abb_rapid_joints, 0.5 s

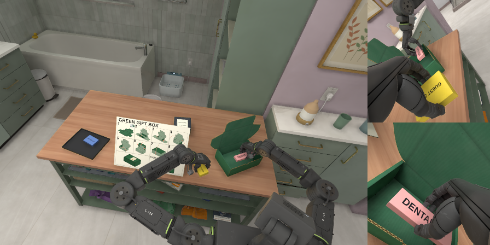R joints 95 27 -89 83 78 -59 27, 619 -30 120, 2 1 -100, 83 55 3, 30, tips 12 10 104, 18 52 105, 3 53 105, -11 53 102, -23 48 92. L joints 106 78 -89 125 110 -57 -11, 428 203 173, 7 -12 -99, -53 84 -14, 46, tips 13 -6 105, 17 -64 106, 3 -64 106, -12 -65 102, -23 -60 92. Torso joints 608. Base. Camera -179 261 1074, 71 8 -70, 18 -98 8
T_ROB_R: MoveAbsJ [95.0,27.0,-88.8,83.5,77.5,-58.8,27.0], vmax, fine, tool0;
T_ROB_R: g_MoveTo 30.0;
T_ROB_R: Set_thumb [12.0,10.1,104.3];
T_ROB_R: Set_index [18.1,52.3,105.5];
T_ROB_R: Set_middle [3.1,53.1,104.9];
T_ROB_R: Set_ring [-10.6,52.6,102.2];
T_ROB_R: Set_little [-22.8,48.4,91.8];
T_ROB_L: MoveAbsJ [105.7,77.6,-89.3,124.5,110.2,-56.8,-11.5], vmax, fine, tool0;
T_ROB_L: g_MoveTo 45.5;
T_ROB_L: Set_thumb [12.5,-6.1,104.6];
T_ROB_L: Set_index [17.0,-64.1,105.7];
T_ROB_L: Set_middle [3.1,-64.4,105.9];
T_ROB_L: Set_ring [-11.6,-64.8,102.0];
T_ROB_L: Set_little [-22.7,-60.5,91.9];
Set_torso [607.5];
Set_base [0.0,0.0,0.0];

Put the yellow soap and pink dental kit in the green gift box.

T_ROB_R: MoveAbsJ [90.7,21.1,-93.5,74.0,80.4,-58.8,22.4], vmax, fine, tool0;
T_ROB_R: g_MoveTo 15.4;
T_ROB_R: Set_thumb [12.6,26.6,101.7];
T_ROB_R: Set_index [17.5,42.1,101.9];
T_ROB_R: Set_middle [4.1,51.1,104.9];
T_ROB_R: Set_ring [-9.6,49.6,101.2];
T_ROB_R: Set_little [-22.9,48.9,91.8];
T_ROB_L: MoveAbsJ [105.9,77.5,-89.2,124.5,110.3,-57.1,-11.4], vmax, fine, tool0;
T_ROB_L: g_MoveTo 30.8;
T_ROB_L: Set_thumb [11.5,-21.1,103.6];
T_ROB_L: Set_index [18.1,-56.1,103.7];
T_ROB_L: Set_middle [4.1,-59.4,103.9];
T_ROB_L: Set_ring [-10.6,-63.8,102.0];
T_ROB_L: Set_little [-22.7,-60.3,91.8];
Set_torso [605.8];
Set_base [0.2,-0.2,0.0];
